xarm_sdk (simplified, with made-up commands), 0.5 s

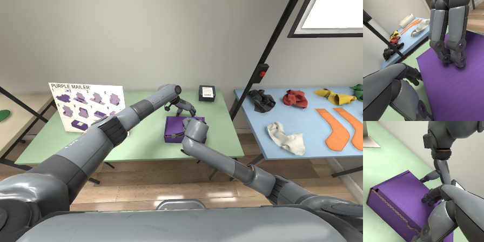R 487 -41 96, 4 0 -100, 100 7 4, 87, tips 16 -4 124, 28 97 124, 6 102 124, -17 96 121. L 634 -37 56, 0 0 -100, -3 100 0, 92, tips 17 7 124, 29 -101 125, 6 -101 125, -17 -101 121. Base. Head -1 52. Camera 125 -2 661, 62 -1 -79, -2 -100 0
right.set_servo_cartesian([486.6, -41.0, 96.3, 177.8, -0.1, 94.3])
right.set_gripper_position(770)
right.move_thumb(16.3, -3.9, 123.9)
right.move_index(28.2, 97.3, 124.3)
right.move_middle(5.6, 101.9, 124.1)
right.move_ring(-17.0, 96.5, 121.3)
left.set_servo_cartesian([634.0, -37.2, 56.4, -179.8, 0.0, -178.2])
left.set_gripper_position(812)
left.move_thumb(17.3, 7.5, 123.5)
left.move_index(28.5, -100.6, 124.6)
left.move_middle(5.6, -100.8, 124.9)
left.move_ring(-17.4, -100.7, 121.5)
base.move(0.0, 0.0, 0.0)
head.move(-1.4, 52.0)

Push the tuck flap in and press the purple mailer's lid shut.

right.set_servo_cartesian([481.4, -41.0, 84.3, 179.5, 0.2, 94.3])
right.set_gripper_position(730)
right.move_thumb(16.5, -3.8, 124.0)
right.move_index(28.2, 96.4, 124.3)
right.move_middle(5.6, 93.3, 124.4)
right.move_ring(-17.2, 96.7, 121.3)
left.set_servo_cartesian([634.2, -37.1, 56.2, -179.8, 0.0, -178.2])
left.set_gripper_position(817)
left.move_thumb(17.2, 7.5, 123.5)
left.move_index(28.7, -100.9, 124.5)
left.move_middle(5.6, -100.3, 124.9)
left.move_ring(-17.2, -100.3, 121.4)
base.move(0.1, 0.0, 0.0)
head.move(-1.6, 52.0)
